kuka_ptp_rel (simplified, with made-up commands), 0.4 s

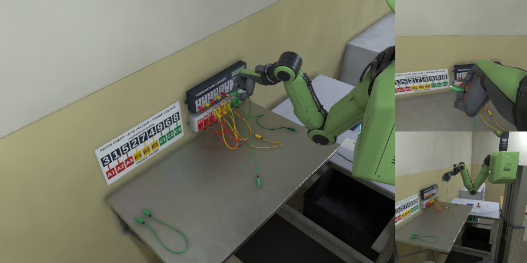R joints 20 17 140 -111 63, 501 -232 383, 46 27 -85, 62 -78 8, 1, tips 19 35 106, 18 58 108, 7 46 62, -10 43 55. Torso joints 937. Base. Camera 207 654 1030, 35 -68 -65, -92 -39 -8

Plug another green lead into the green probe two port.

PTP_REL {A1 -0.14, A2 0.32, A3 0.20, A4 -0.03, A5 0.25}
GRIP(0.0)
SET_base({forward 0.0, left 0.0, turn_left -2.93})
